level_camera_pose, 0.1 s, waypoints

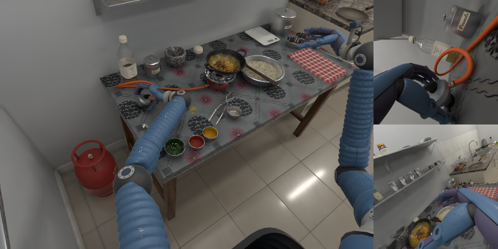R 465 436 797, -79 35 50, 54 1 84, 116, tips 15 -27 139, 23 111 142, 6 111 142, -11 112 137. L -175 830 829, -69 72 6, 53 57 -62, 81, tips 13 7 144, 23 -90 142, 6 -90 142, -10 -91 137. Camera 1633, 4 77 64, 100 -5 0
R616609449421535550554501584116t500500500i500500500m500500500r500500500 L456707457431572506553557438081t500500500i500500500m500500500r500500500

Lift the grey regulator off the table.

L456708457430571507553558438067t502500497i500505500m500505500r500505500
